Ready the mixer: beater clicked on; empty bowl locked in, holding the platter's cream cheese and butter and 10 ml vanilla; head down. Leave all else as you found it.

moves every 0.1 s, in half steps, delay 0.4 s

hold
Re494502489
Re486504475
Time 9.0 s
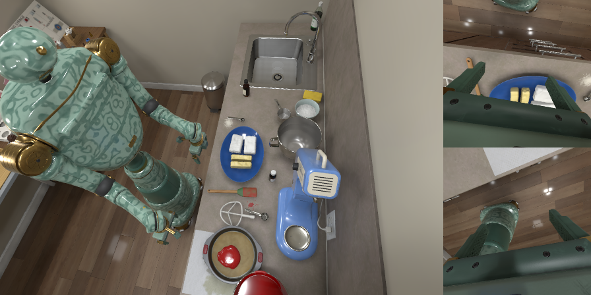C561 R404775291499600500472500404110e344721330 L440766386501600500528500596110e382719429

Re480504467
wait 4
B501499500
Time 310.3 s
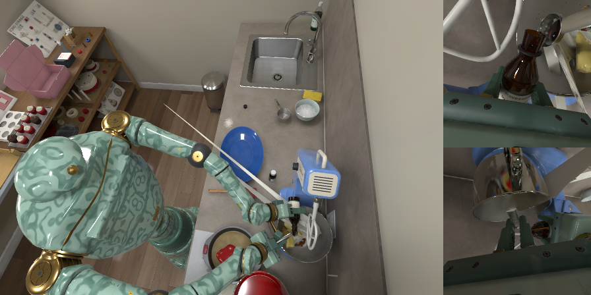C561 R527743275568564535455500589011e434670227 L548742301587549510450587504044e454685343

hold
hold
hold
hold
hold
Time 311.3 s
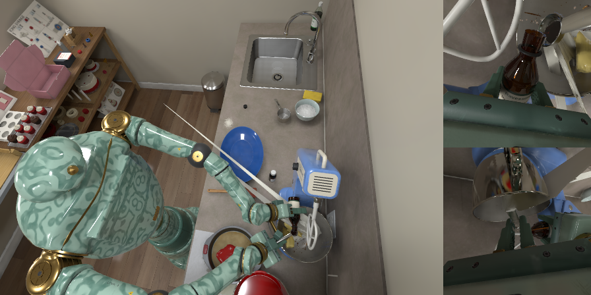C561 R527743275568564535455500589011e435670227 L548743300586551506449586497044e455685344

L457484543454502505500
L456484541456502506500
L459484539459500506500
L475488524474500502500
L490494510
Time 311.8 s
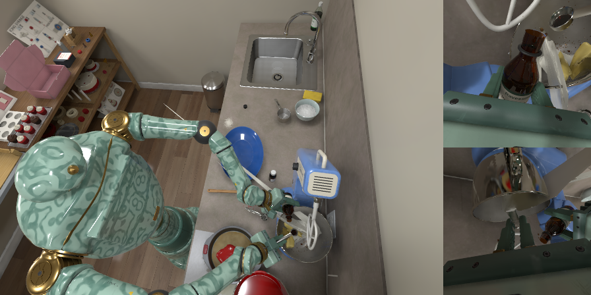C561 R527743275568564535455500589011e435670227 L540744308583552481445572458044e459682372

hold
L499500498
hold
hold
hold
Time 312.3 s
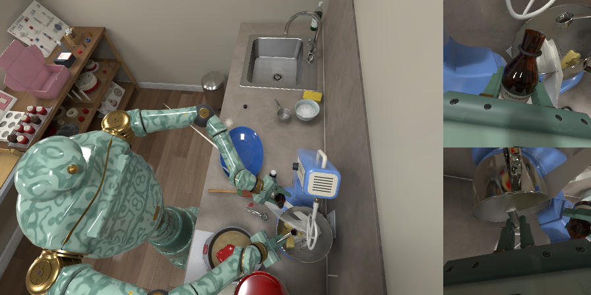C561 R527743275568564534455500589011e434670227 L535742313582549471444562445044e456684385

hold
hold
hold
hold
hold
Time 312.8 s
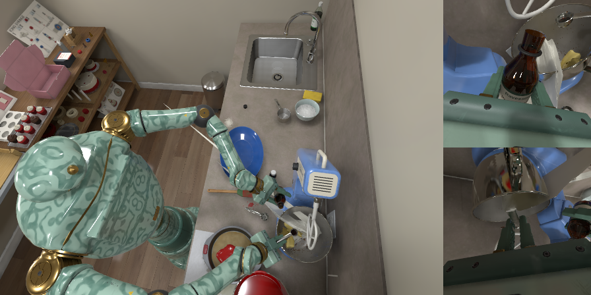C561 R527743275568564535455500589011e435670227 L535742313582549471444562445044e456684385

hold
hold
hold
hold
hold
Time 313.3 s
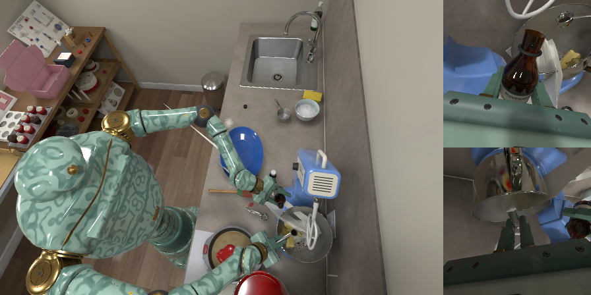C561 R527743275568564535455500589011e434670227 L535742313582549471444562445044e456684385

hold
hold
hold
hold
hold
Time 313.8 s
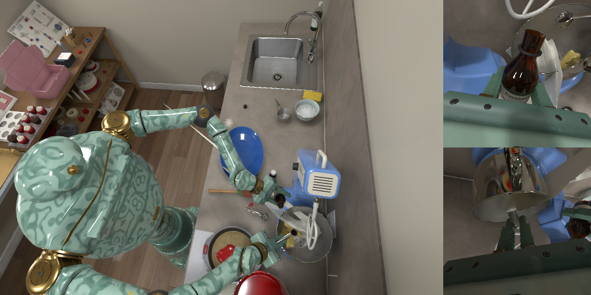C561 R527743275568564535455500589011e434670227 L535742313582549471444562445044e456684385

hold
hold
hold
hold
hold
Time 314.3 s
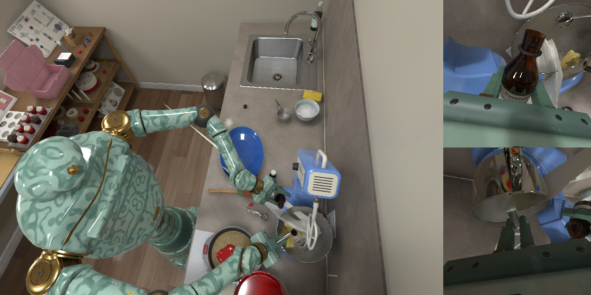C561 R527743275568564535455500589011e434670227 L535742313582549471444562445044e456684385

hold
hold
hold
hold
hold
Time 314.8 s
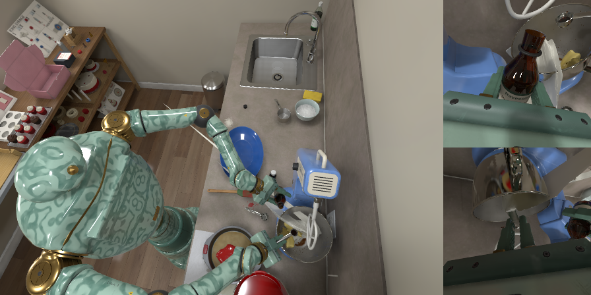C561 R527743275568564535455500589011e434670227 L535742313582549471444562445044e456684385

hold
hold
hold
hold
hold
